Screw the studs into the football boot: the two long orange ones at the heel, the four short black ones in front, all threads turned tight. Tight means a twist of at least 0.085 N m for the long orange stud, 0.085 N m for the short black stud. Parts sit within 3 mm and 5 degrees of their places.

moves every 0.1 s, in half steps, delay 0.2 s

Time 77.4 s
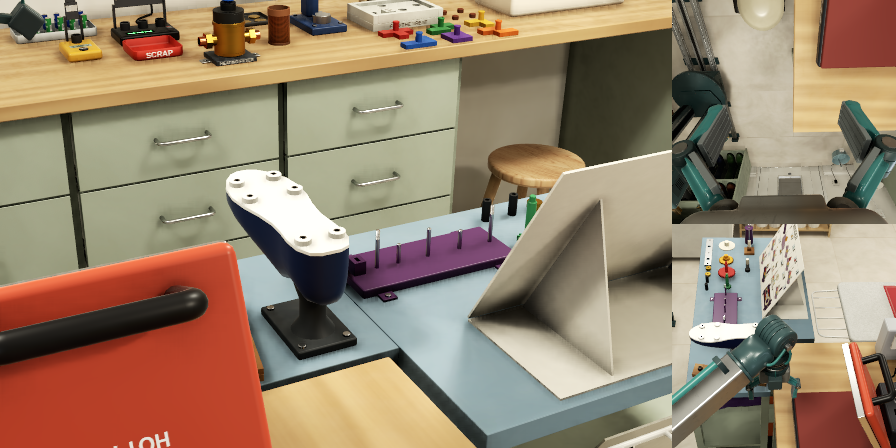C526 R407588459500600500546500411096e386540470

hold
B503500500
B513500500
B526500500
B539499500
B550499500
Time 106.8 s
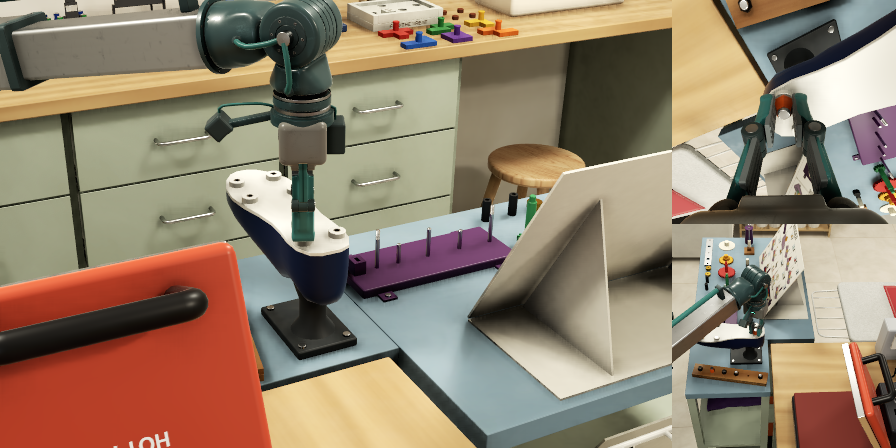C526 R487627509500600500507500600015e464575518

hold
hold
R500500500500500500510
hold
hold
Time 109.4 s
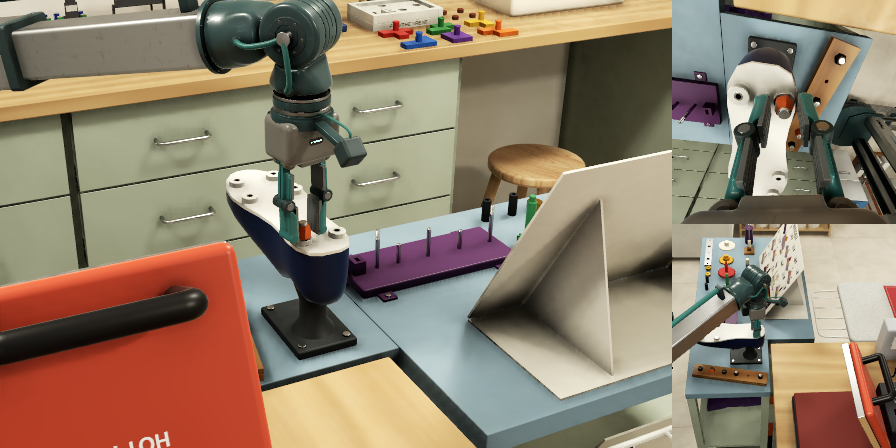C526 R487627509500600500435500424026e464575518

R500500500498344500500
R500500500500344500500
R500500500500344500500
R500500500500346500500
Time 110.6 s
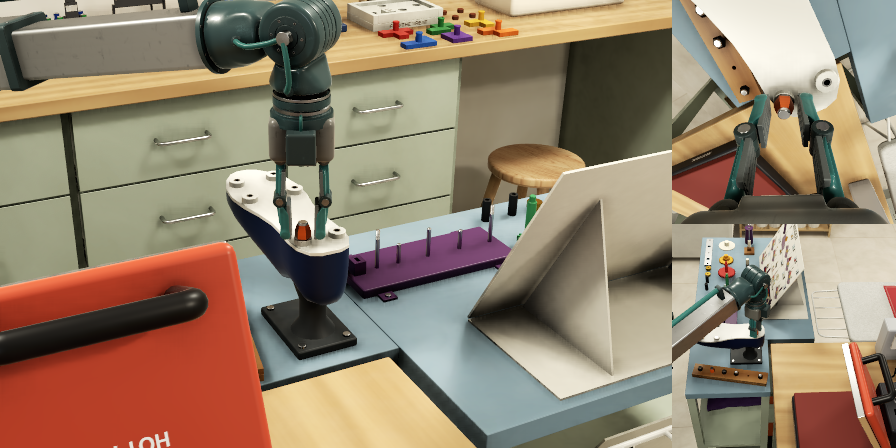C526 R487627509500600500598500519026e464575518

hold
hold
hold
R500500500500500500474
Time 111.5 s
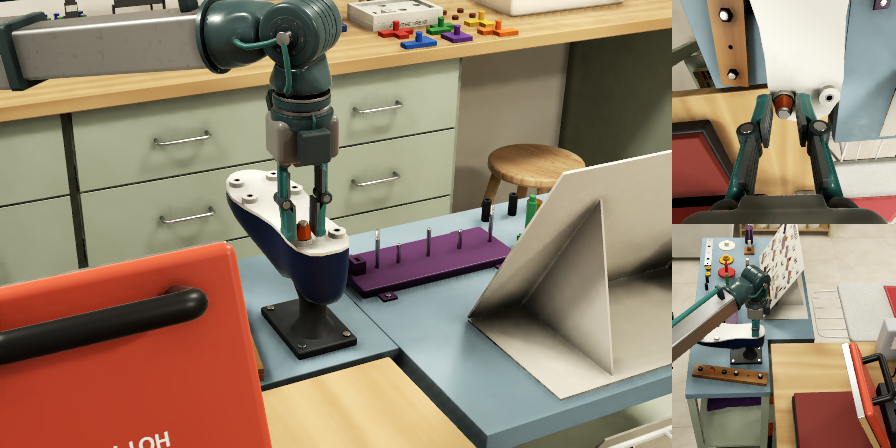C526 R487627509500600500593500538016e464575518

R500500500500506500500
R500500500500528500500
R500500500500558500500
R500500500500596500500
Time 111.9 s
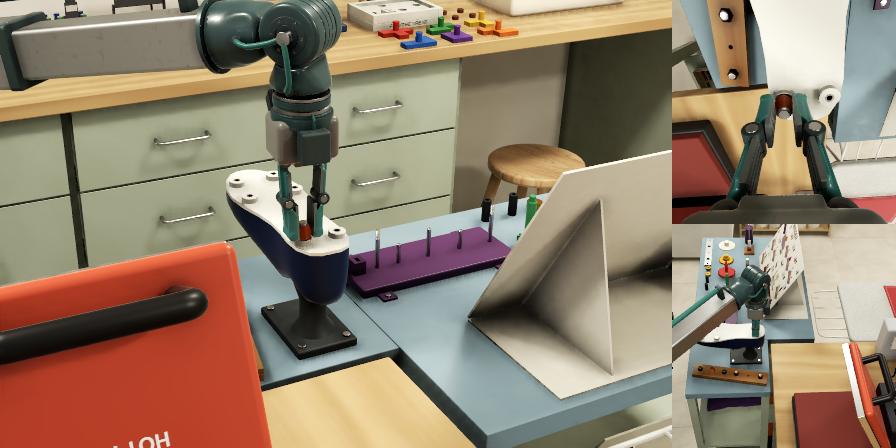C526 R487627509500600500593500537015e464575518

R500500500500624500500
R500500500500642500500
R500500500502650500500
R500500500502654500500
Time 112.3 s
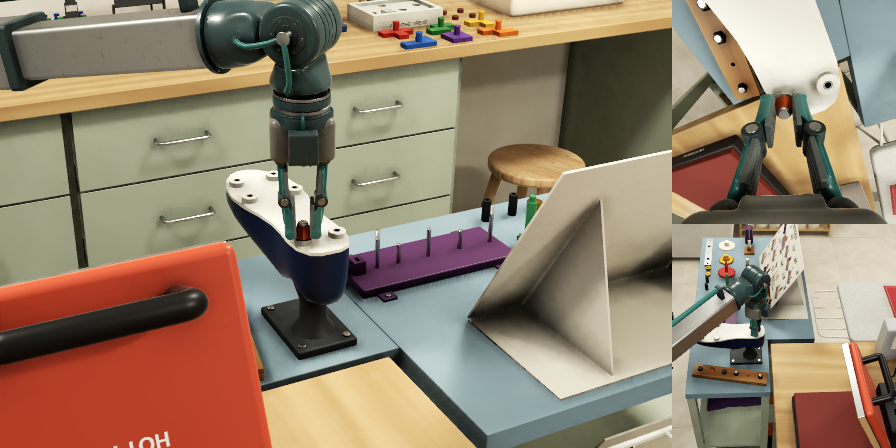C526 R487627509500600500599500488015e464575518

R500500500500656500500
R500500500500656500500
R500500500500656500500
R500500500500656500500
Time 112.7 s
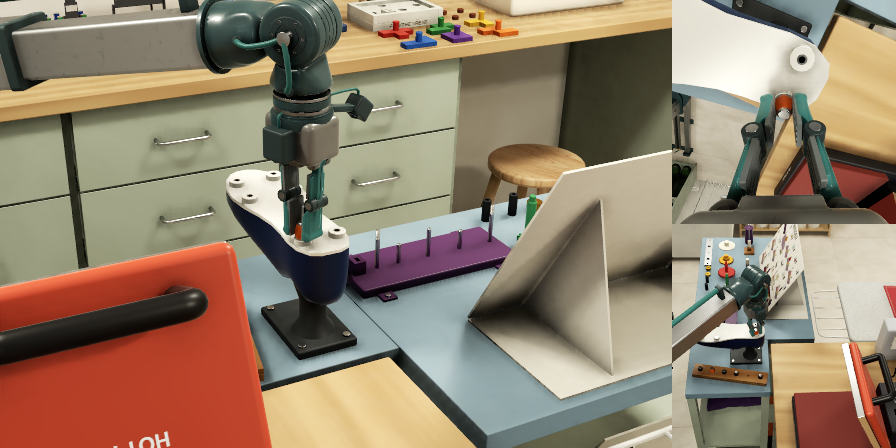C526 R487627509500600500559500420015e464575518

R500500500500656500500
R500500500500656500500
R500500500500656500500
R500500500500656500500
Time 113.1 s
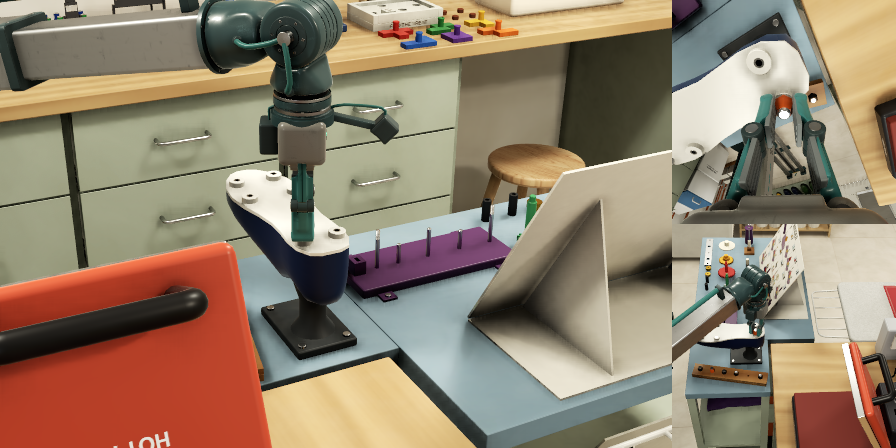C526 R487627509500600500480500402015e464575518

R500500500500656500500
R500500500500656500500
R500500500500656500500
R500500500500656500500
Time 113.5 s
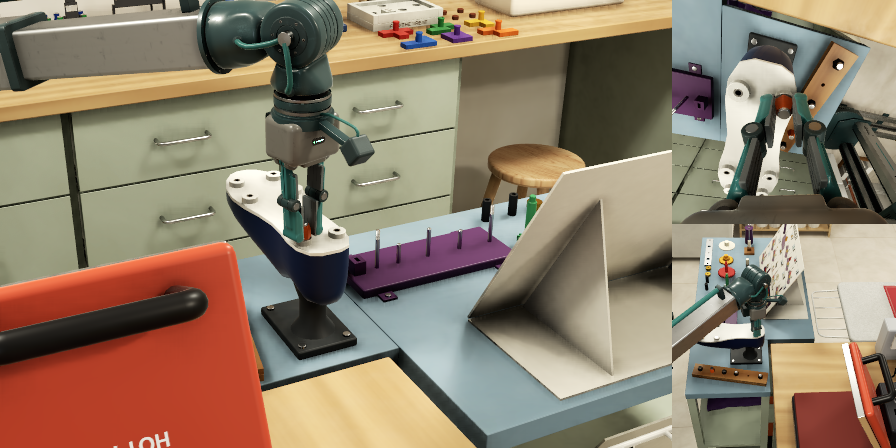C526 R487627509500600500414500448015e465575518

R500500500500656500500
R500500500500656500500
R500500500500656500500
R500500500500656500500
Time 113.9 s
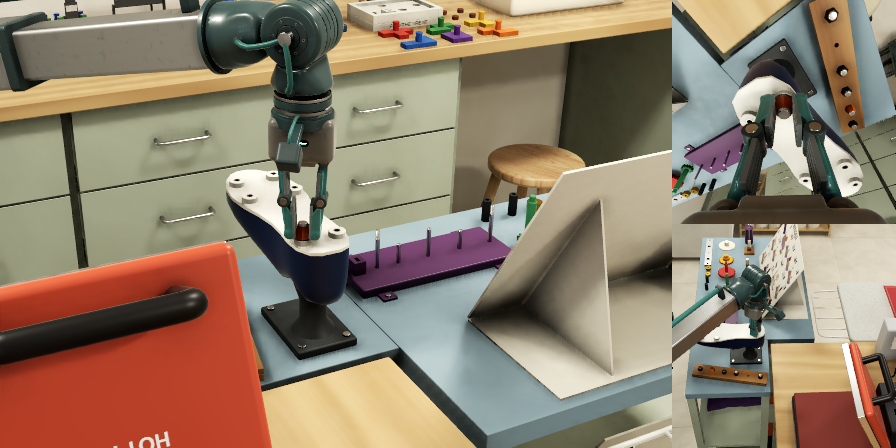C526 R487627509500600500404500529015e464575518

R500500500500656500500
R500500500500656500500
R500500500500648500500
R500500500500610500500
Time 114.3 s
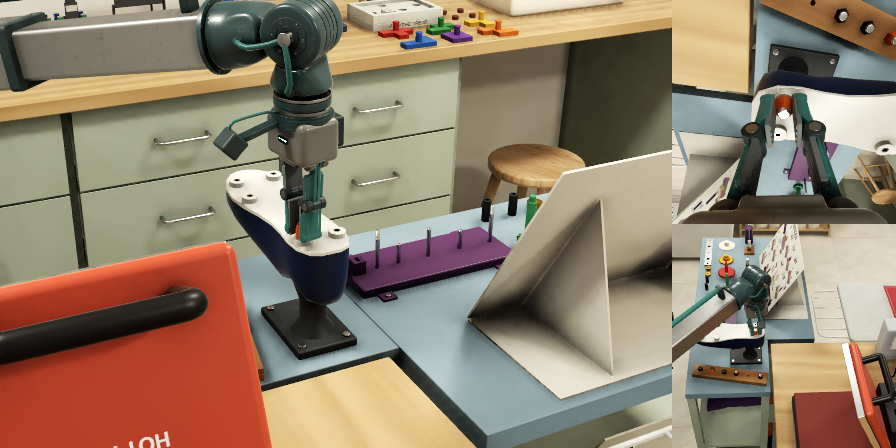C526 R487627509500600500457500590015e464575518

hold
hold
hold
hold
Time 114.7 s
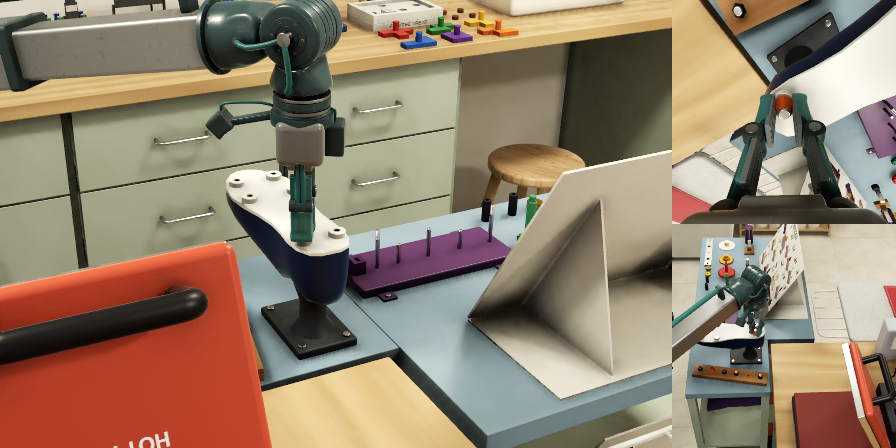C526 R487627509500600500512500599015e464575518

hold
R500500500500506500500
R500500500500510500500
R500500500500512500500
R500500500500512500500
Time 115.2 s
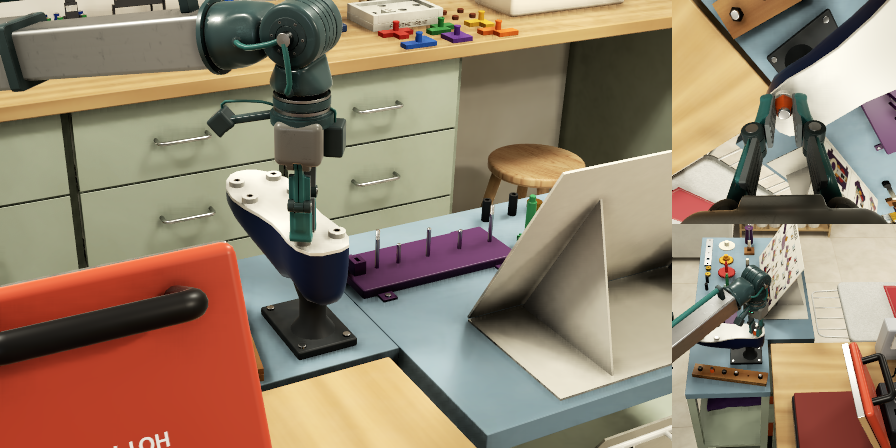C526 R487627509500600500515500599015e464575518

hold
hold
hold
hold
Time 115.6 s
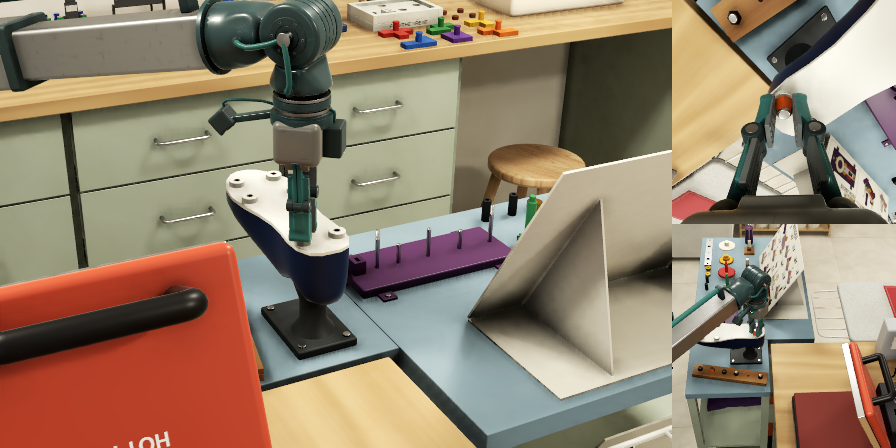C526 R487627509500600500521500598015e464575518

R500500500500500500510
hold
hold
hold
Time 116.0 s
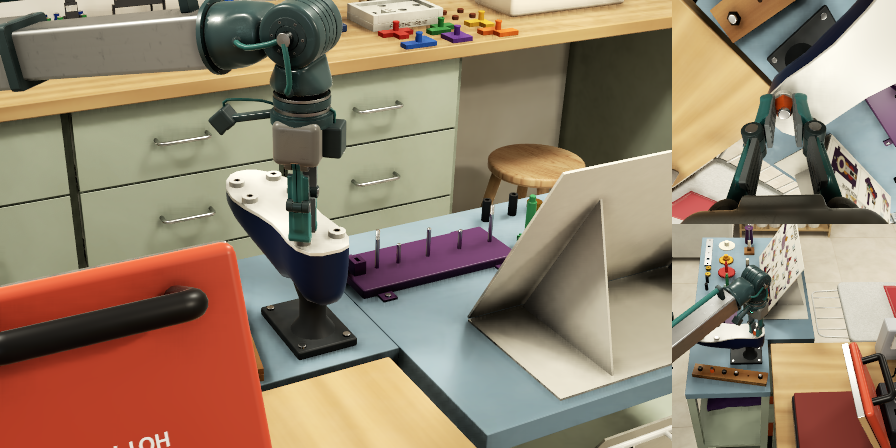C526 R487627509500600500521500598023e464575518

R500500500500496500500
R500500500500474500500
R500500500500444500500
R500500500500406500500
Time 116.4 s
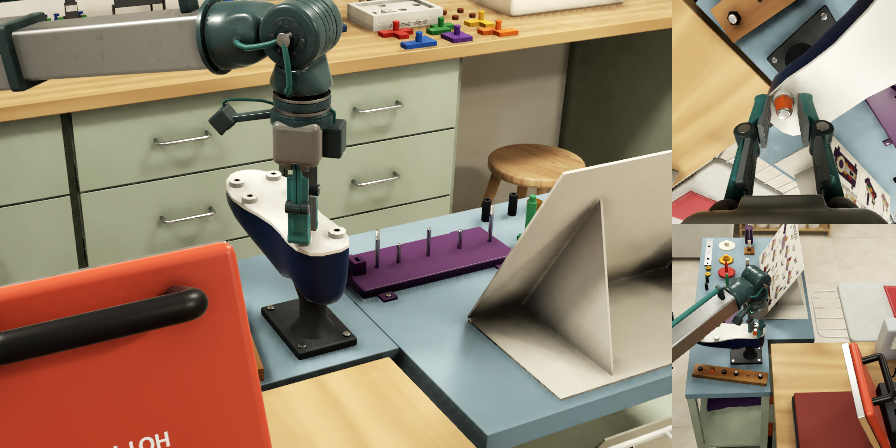C526 R487627509500600500518500598026e464575518

R500500500500376500500
R500500500500358500500
R500500500500348500500
R500500500500346500500
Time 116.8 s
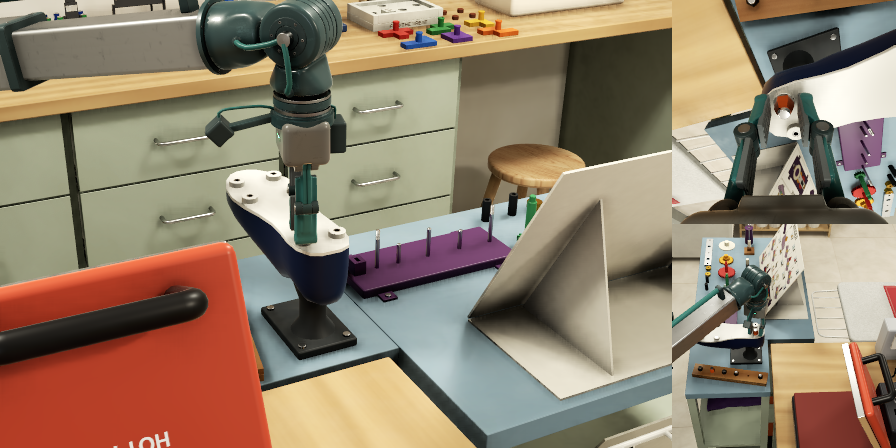C526 R487627509500600500463500593026e464575518

R500500500500344500500
R500500500500344500500
R500500500500344500500
R500500500500344500500
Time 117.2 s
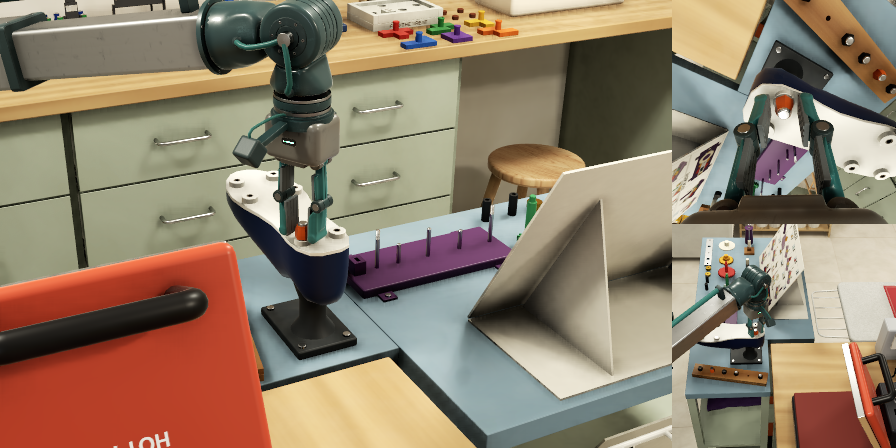C526 R487627509500600500406500535026e464575518

R500500500500344500500
R500500500500344500500
R500500500500344500500
R500500500500344500500
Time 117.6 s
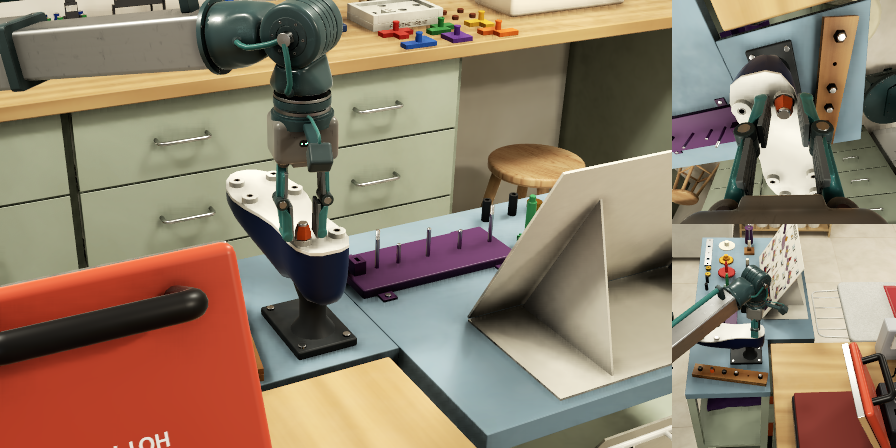C526 R487627509500600500411500454026e464575518

R500500500500344500500
R500500500500344500500
R500500500500344500500
R500500500500344500500
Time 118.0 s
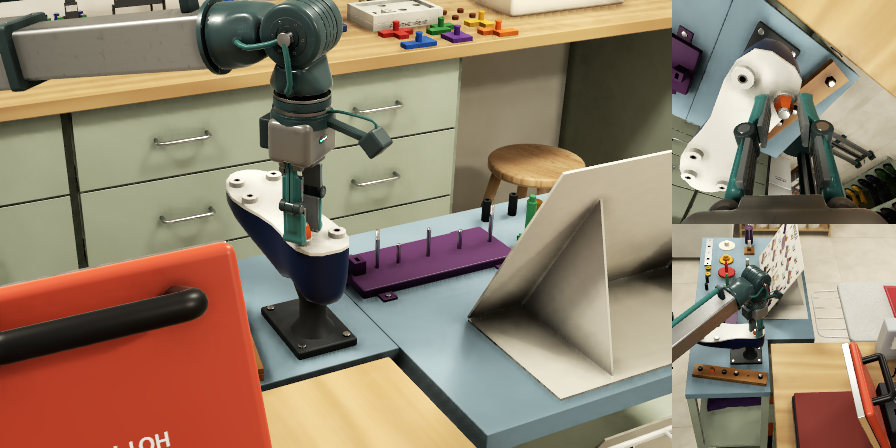C526 R487627509500600500474500403026e464575518

R500500500500344500500
R500500500500346500500
R500500500500346500500
R500500500500344500500
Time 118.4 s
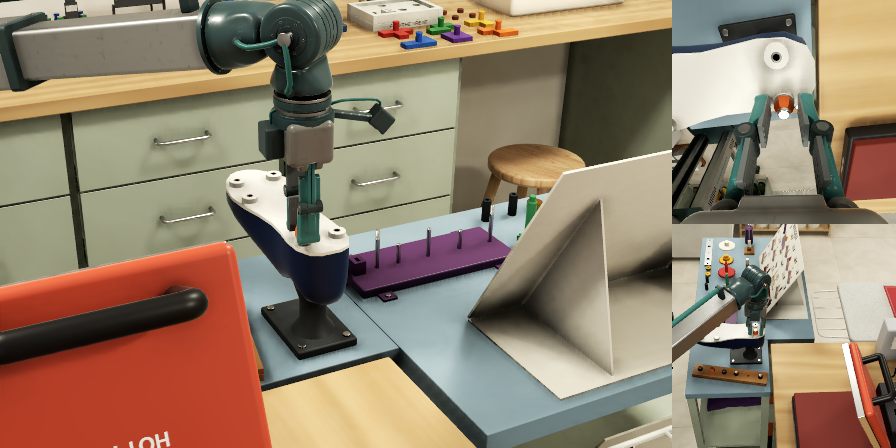C526 R487627509500600500554500416026e464575518

R500500500500344500500
R500500500500344500500
R500500500500352500500
R500500500500390500500
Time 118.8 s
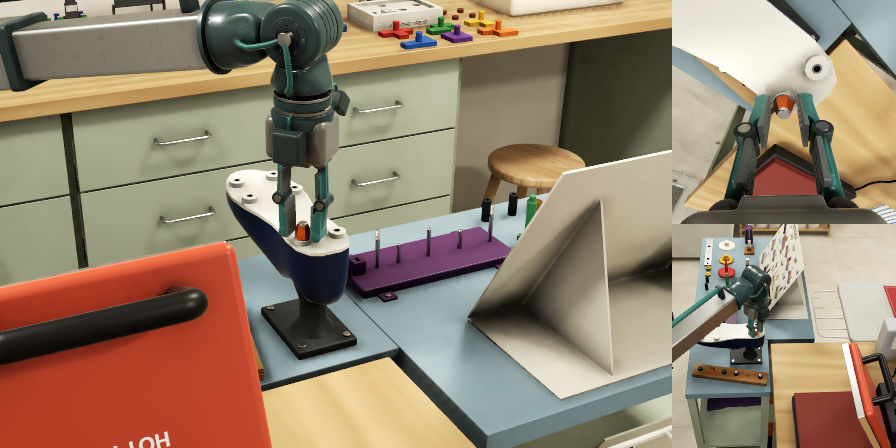C526 R487627509500600500598500483026e464575518

hold
hold
hold
hold
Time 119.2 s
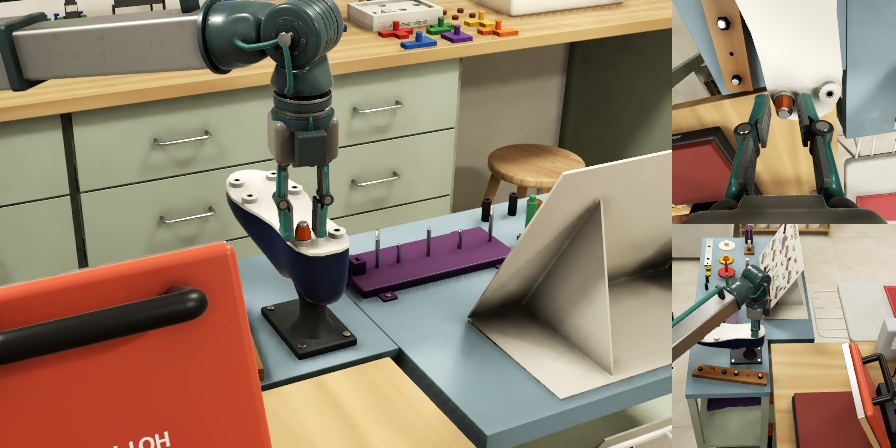C526 R487627509500600500596500530026e465575518

hold
R500500500500500500474
hold
hold
hold
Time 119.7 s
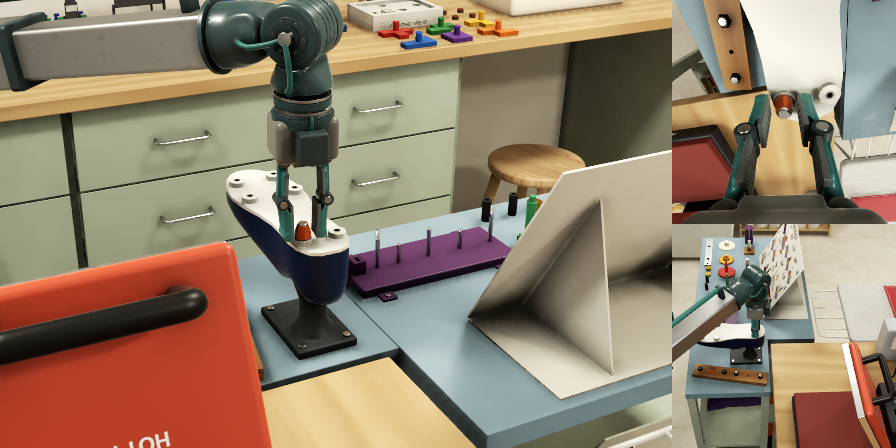C526 R487627509500600500595500530019e465575518

hold
hold
R500500500500504500500
R500500500500526500500
R500500500500554500500
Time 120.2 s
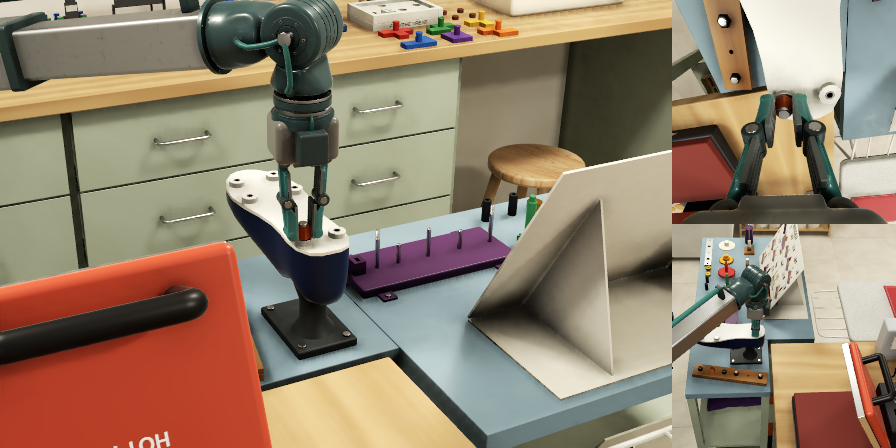C526 R487627509500600500595500530015e464575518

R500500500500590500500
R500500500500614500500
R500500500500630500500
R500500500500636500500
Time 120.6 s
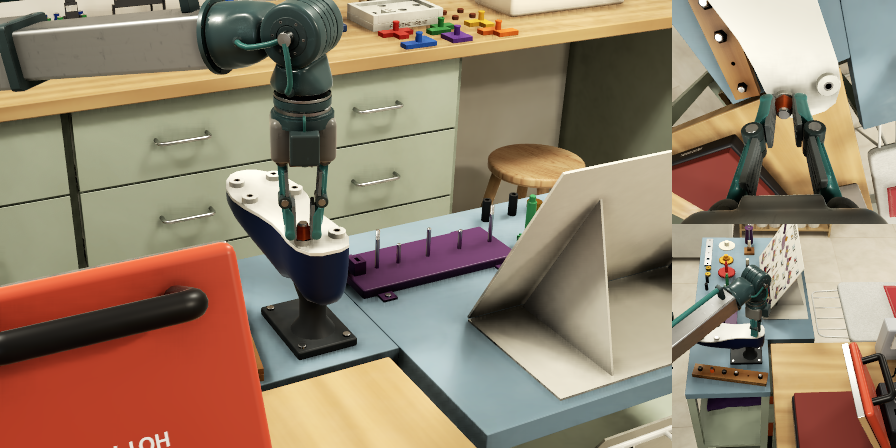C526 R487627509500600500600500493015e464575518

R500500500500638500500
R500500500500638500500
R500500500500640500500
R500500500500640500500
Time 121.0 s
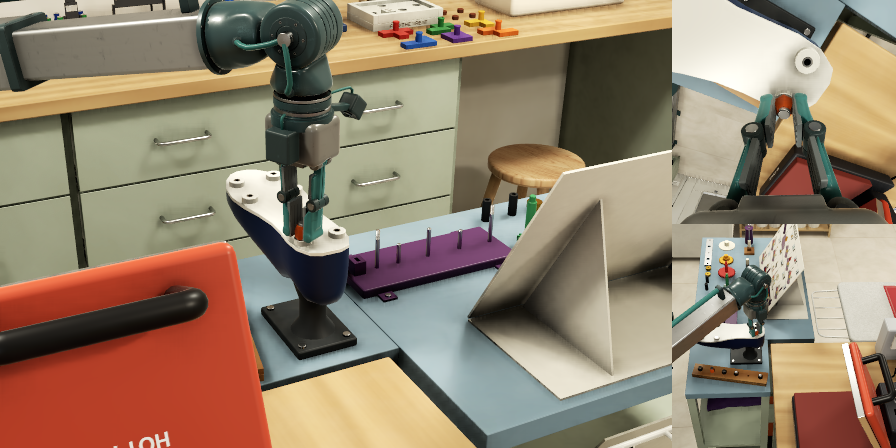C526 R487627509500600500570500428015e464575518

R500500500500640500500
R500500500500640500500
R500500500500640500500
R500500500500640500500
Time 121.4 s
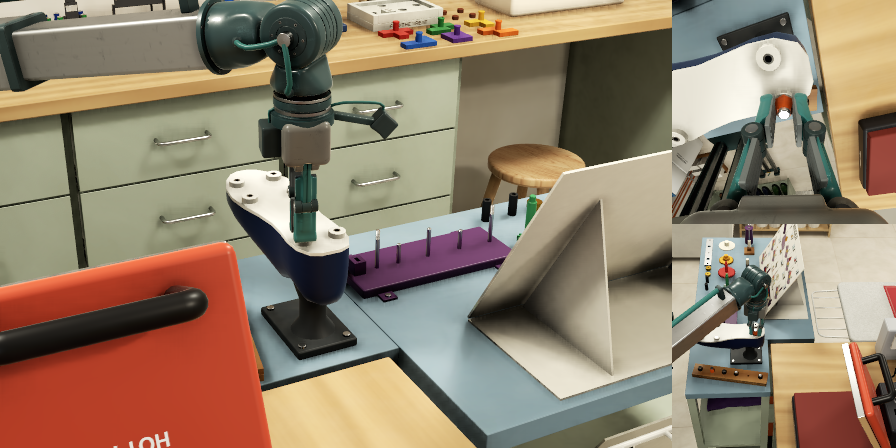C526 R487627509500600500502500400015e464575518

R500500500500640500500
R500500500500640500500
R500500500500640500500
R500500500500638500500
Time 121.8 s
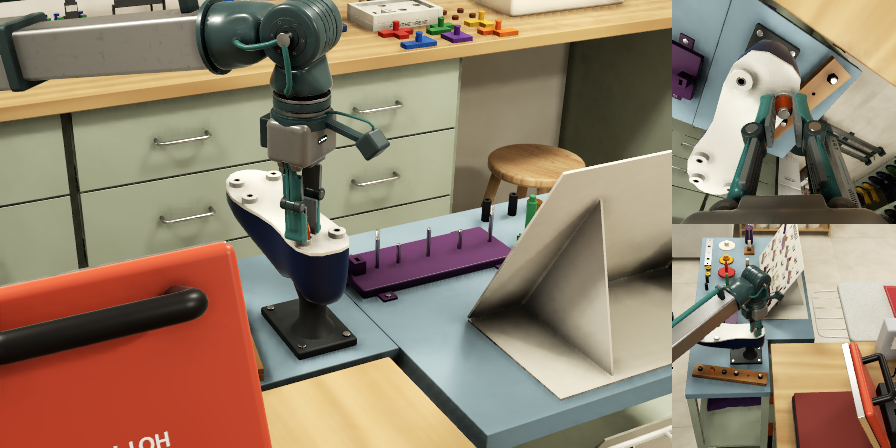C526 R487627509500600500434500425015e464575518

R500500500500626500500
R500500500500612500500
R500500500500592500500
R500500500500572500500
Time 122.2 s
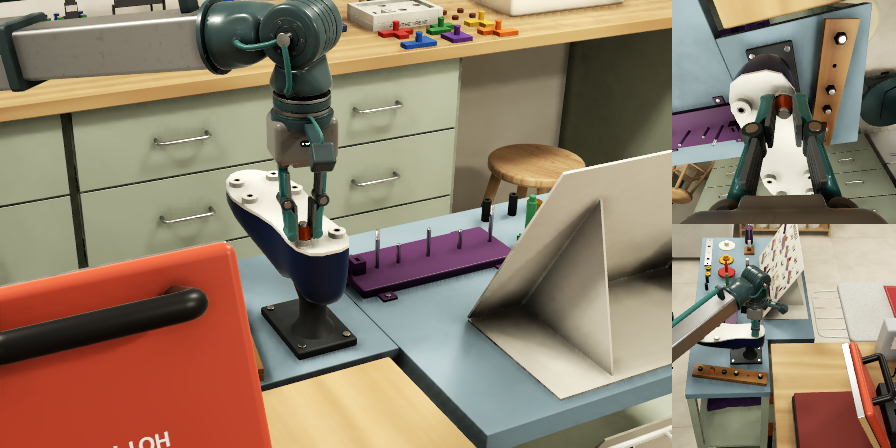C526 R487627509500600500401500485015e464575518

R500500500500552500500
R500500500500536500500
hold
hold
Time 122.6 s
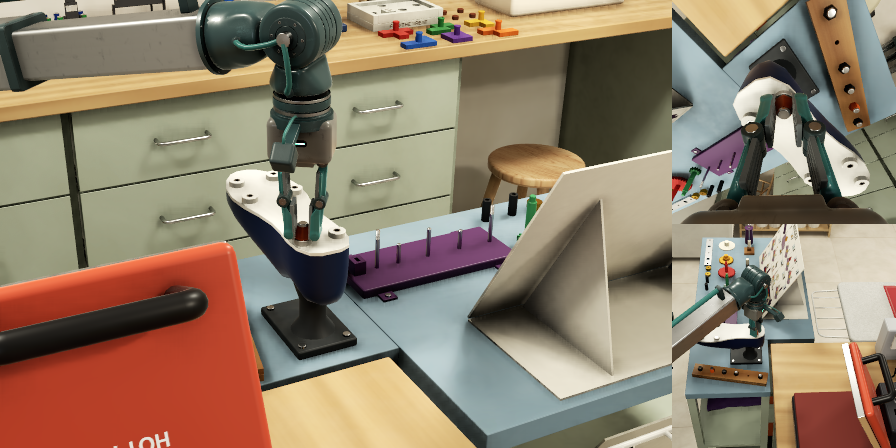C526 R487627509500600500402500518015e464575518

hold
hold
hold
R500500500500502500510
hold
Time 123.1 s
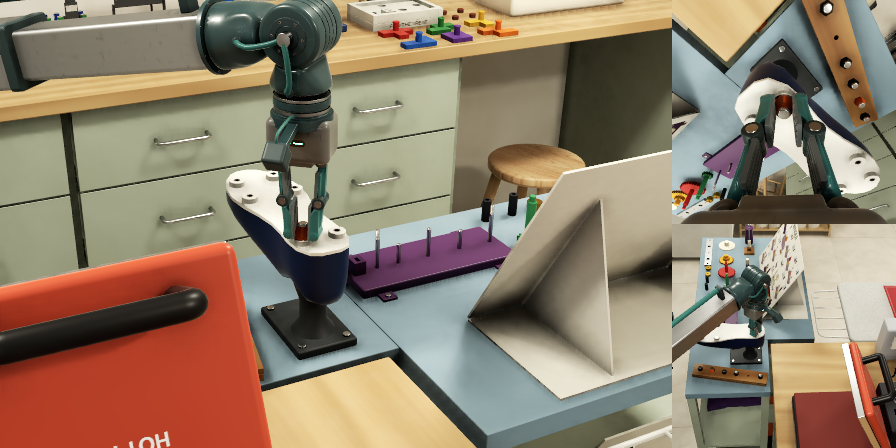C526 R487627509500600500402500522015e464575518

hold
hold
hold
hold
